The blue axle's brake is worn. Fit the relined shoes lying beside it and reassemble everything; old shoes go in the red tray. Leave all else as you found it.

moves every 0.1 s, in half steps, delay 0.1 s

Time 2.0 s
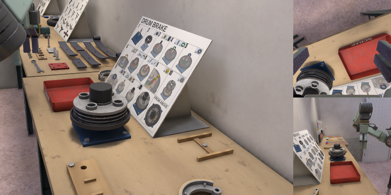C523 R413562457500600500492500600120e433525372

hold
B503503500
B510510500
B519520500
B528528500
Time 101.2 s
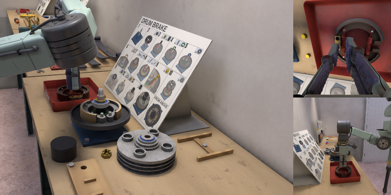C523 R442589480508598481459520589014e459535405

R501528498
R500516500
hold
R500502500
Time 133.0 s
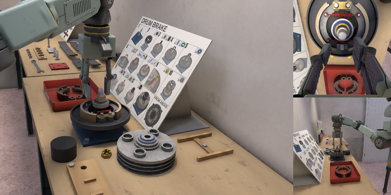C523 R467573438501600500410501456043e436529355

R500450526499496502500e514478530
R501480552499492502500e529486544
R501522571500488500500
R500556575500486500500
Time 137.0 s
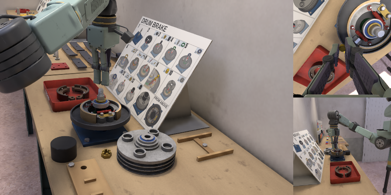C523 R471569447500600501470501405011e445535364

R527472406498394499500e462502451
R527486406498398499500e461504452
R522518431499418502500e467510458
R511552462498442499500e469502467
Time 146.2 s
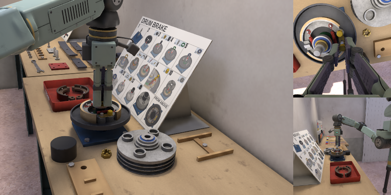C523 R473575420500600500521500402011e427534345

R500508500
hold
hold
hold
R500504500
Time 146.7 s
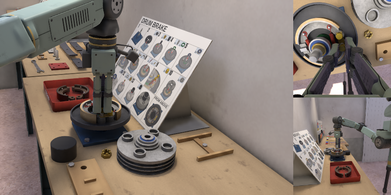C523 R473578420500600500521500402011e428535345

R499508502
R499510502
R502508501
R502506501
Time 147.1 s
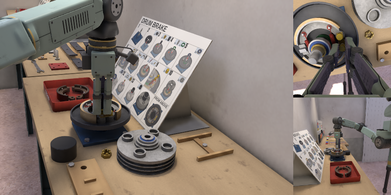C523 R473579421500600500521500402011e428536345

R500502500
hold
hold
R500500500500500500504
hold
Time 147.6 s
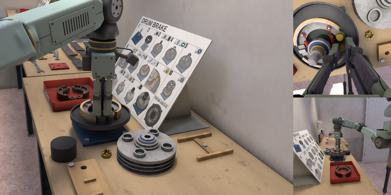C523 R473580421500600500521500402011e428536345

hold
hold
hold
hold
R504488490
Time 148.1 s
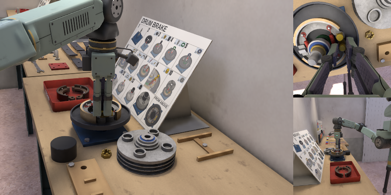C523 R473580421500600500521500402015e428536345

R504480482
R504490482
R503508488
R501518494
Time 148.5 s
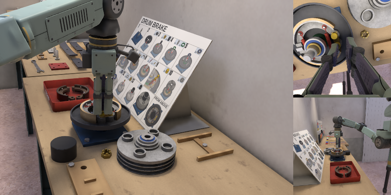C523 R474577418500600500521500402015e426535344

R499516497
hold
hold
R500486500e505502503
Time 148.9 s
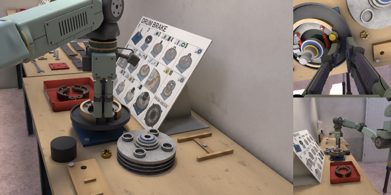C523 R474579417501600500521500402015e426536343

R500462500e503488507
R500434500
R504424498500492500540
R523446489501456498540e497468512
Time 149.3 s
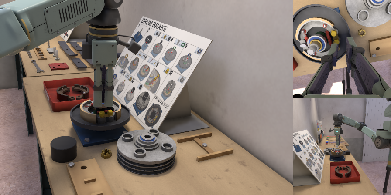C523 R474569417500600500521500402015e426534344

R547476477502416497540e507498507
R561506470502396497538e508510503
R566526470503392495500e512522500
R567536468503392495500e510520499
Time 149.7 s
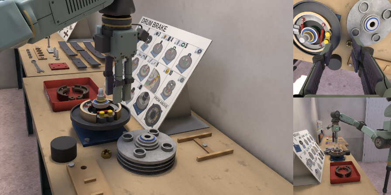C523 R484566412501600502572501430042e427532346

R567540468505390496500e517524503
R564544469507390497500e516520505
R557548472506394499500e521528508
R544550478504408498500e515516507
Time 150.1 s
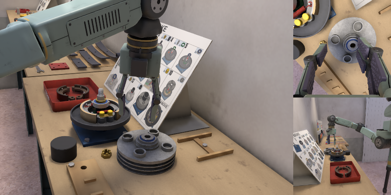C523 R497574406499600507600501501059e430536346

R529548487504426498500e511514505
R513528494501456498500
R504512498
hold
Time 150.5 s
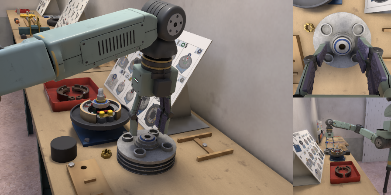C523 R503582404496600508589500545059e433540348

hold
R500518500
R500532500
R500534500500502500500
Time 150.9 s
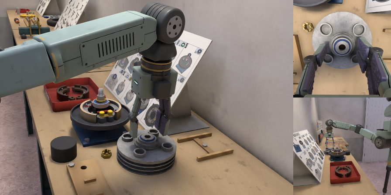C523 R503583403496600508590500545059e433541348

R500520500
hold
R500502500
R500500500500500500480
hold
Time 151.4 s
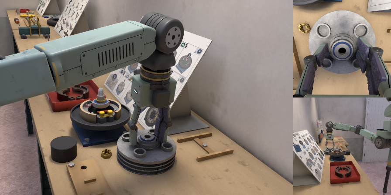C523 R503588403496600508590500544059e433543347

hold
hold
R500502500
hold
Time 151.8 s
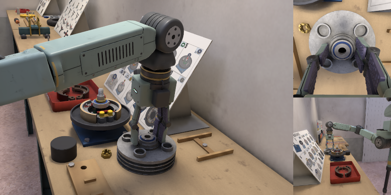C523 R503588403496600508590500544052e433543347

hold
hold
R500492500
R500480500
R500452500
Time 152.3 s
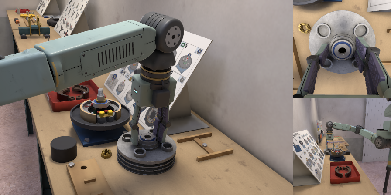C523 R503588403496600508590500544052e433543347

R499426502
R495410504501500498500
R488408509
R475412522
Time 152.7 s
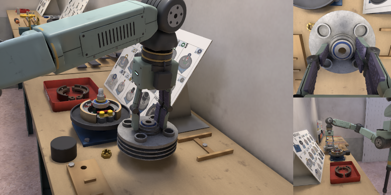C523 R503578404496600508590500544052e433537349

R459424536
R448430546
R444438548
R442444551
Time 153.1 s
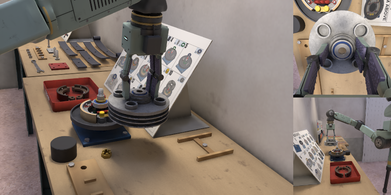C523 R495560410497600508590499544052e431529351

R438452555
R434462558
R431472558
R435494556
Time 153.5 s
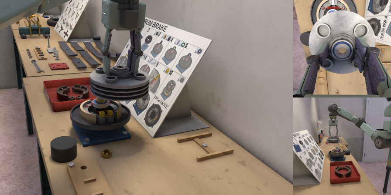C523 R482550422497600508590499544052e429522353

R444518548
R468544529
R488560512
R500564500e502526485
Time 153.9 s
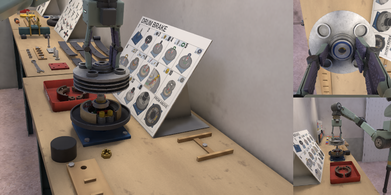C523 R471554431497600508590499544052e428521353

R501554498e500520488
R498532499e500514493
R498516499e500508496
R500502500e501502498
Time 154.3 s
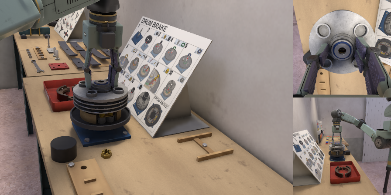C523 R471566431497600508590500544052e429526350

Re500498500
R500496500
hold
hold
R500498500
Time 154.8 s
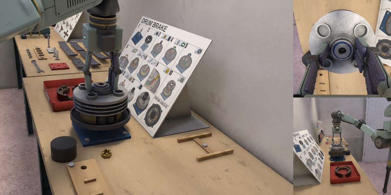C523 R471567431497600508590500544052e429527350

R499502497501500503500
R499506497
R500506500
R499506502
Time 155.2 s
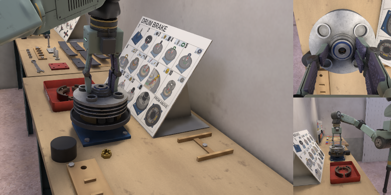C523 R471568431495600508590501544052e429528350

R500506500
R498506499
R498504499
R500504500
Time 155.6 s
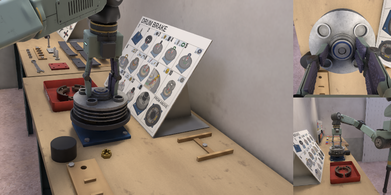C523 R471571431495600508590501544052e430529349

R500504500
R500506500
R500506500
R500506500
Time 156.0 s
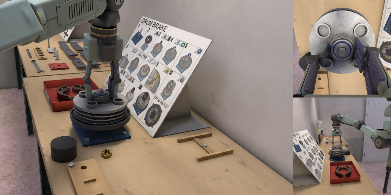C523 R471573431495600508590501544052e430530349

R498504499
R498500499
hold
hold
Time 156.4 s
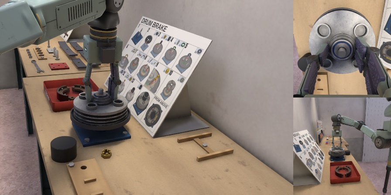C523 R471574431496600509590500544052e430530349

R500496500500500500500
hold
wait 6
R500500500500500500510
hold
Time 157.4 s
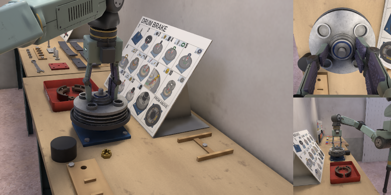C523 R471574431496600509590500544052e430530349

hold
hold
hold
hold
R498480499
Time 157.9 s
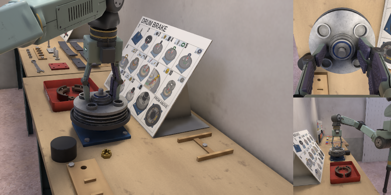C523 R471574431496600509590500544062e430530349

R498458499500500500470
R500436500
R503428495500498500500
R510450464497488498500
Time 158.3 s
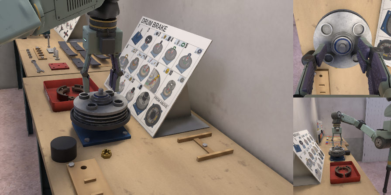C523 R471566431496600509590500544058e429527350

R518482429495480497500
R525518407493474496500
R527540404493474496500
R525554410493474496500e462522462
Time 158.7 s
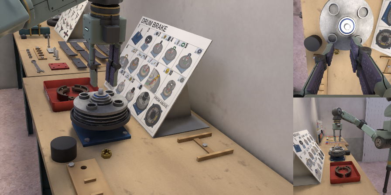C523 R474561419497600506584499555032e425529346

R522562419493474496500e457510466
R514570443493480496500e469516474
R507574474495488497500
R503576492
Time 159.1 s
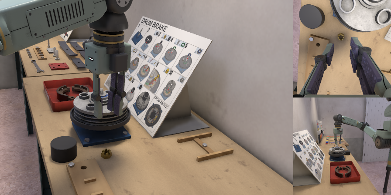C523 R479574403499600501573500568032e418534339

R501572498
R499564502
R499554502
R500532500
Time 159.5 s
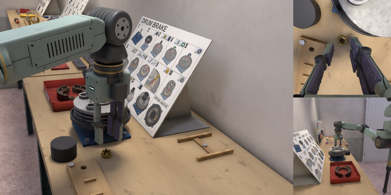C523 R479587402500600500572500570032e418541336

hold
R500500500
hold
R500504500
R500518500
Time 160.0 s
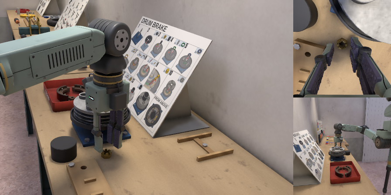C523 R479593402500600500572500570032e418543336

R500530500
R500528500
R500518500
R500508500501498498500
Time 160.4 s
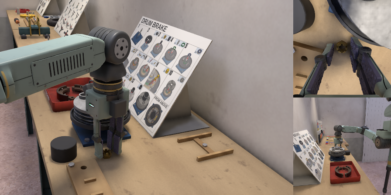C523 R479597402500600500572500570032e418545335

hold
hold
R500500500500500500478
hold
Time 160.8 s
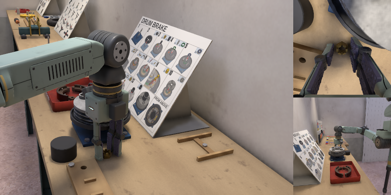C523 R479598402501600500571499570032e418546335

hold
hold
hold
hold
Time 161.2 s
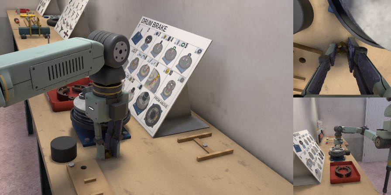C523 R479598402501600500571499570021e418546335

hold
hold
R500478500500498500500
R499452502500490500500
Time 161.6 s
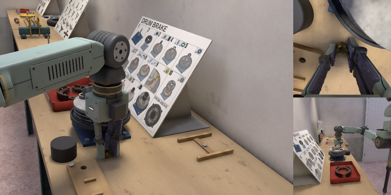C523 R479598402501600500571499570021e418546335

R499422502500458500500
R497406505499426502500e503454514
R495396516499406502500e506444520
R493400531500402500500e520454529
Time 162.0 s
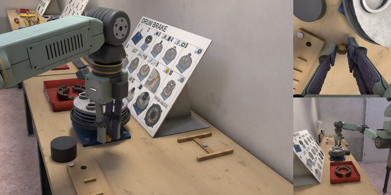C523 R479584402500600500549499587021e418540337

R488420558500400500500e537476535
R480444582500402500500e539464543
R475456597500400500500e546462552
R473462596500402500500
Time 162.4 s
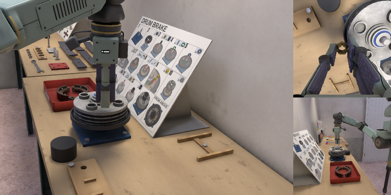C523 R476567413500600500481500598021e424532343

R478486578500416500500
R485508559502432501500
R492516532502462501500
R497514512500486500500
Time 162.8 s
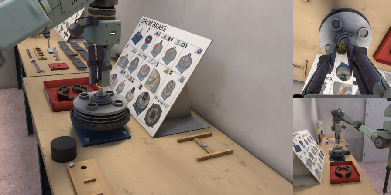C523 R471563430500600500428500569021e434531353

R500508500500498500500
hold
hold
hold
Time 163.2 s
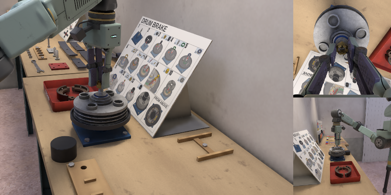C523 R471565431500600500423500564021e435533353

R500502500
R500506500498502499500
R500510500
R500512500
R500512500
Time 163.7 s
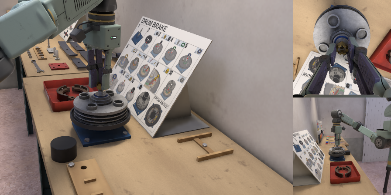C523 R471566431500600500424500565021e435533353

R501510498
R500506500
R500502500
hold
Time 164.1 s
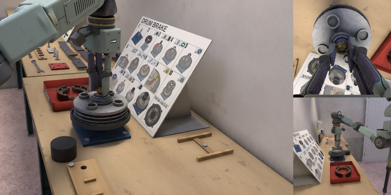C523 R471568431500600500424500565021e436534353

hold
R500502500500548500500
R500502500500596500500e473454498
R500502500500620500500
R500502500500620500500
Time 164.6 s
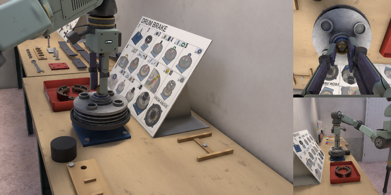C523 R471568431500600500458500591021e433530352

R500502500500622500500e486476500
R500502500500622500500e498496499
R500502500500620500500e500500500
R500502500500620500500e500502500
